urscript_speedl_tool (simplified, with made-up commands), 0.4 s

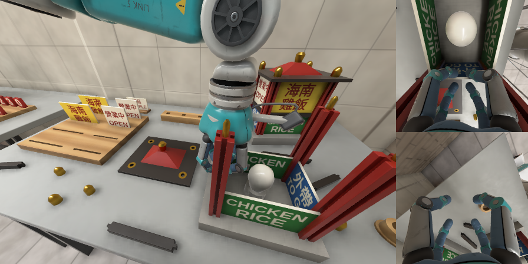R 483 179 105, 0 100 1, -100 0 7, 55, tips 0 -34 123, 34 0 123, 0 34 123, -34 0 123. L 45 199 177, 0 100 0, 52 0 -85, 24, tips 0 18 123, 18 0 123, 0 -19 123, -19 0 123. Base. Head 15 35. Camera 309, 0 57 82, 100 0 0

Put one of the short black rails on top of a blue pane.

right: speedl(in_tool([0.000, 0.000, 0.000, 0.00, 0.00, 0.00]), a=5)
right: rq_move(144)
right: set_thumb([0.000, 0.000, 0.000])
right: set_index([0.000, 0.000, 0.000])
right: set_middle([0.000, 0.000, 0.000])
right: set_ring([0.000, 0.000, 0.000])
left: speedl(in_tool([-0.002, -0.002, -0.219, 0.00, -0.01, 0.00]), a=5)
left: rq_move(206)
left: set_thumb([0.000, 0.000, 0.000])
left: set_index([0.000, 0.000, 0.000])
left: set_middle([0.000, 0.000, 0.000])
left: set_ring([0.000, 0.000, 0.000])
set_base([0.000, 0.000, 0.000])
set_head([0.00, 0.00])
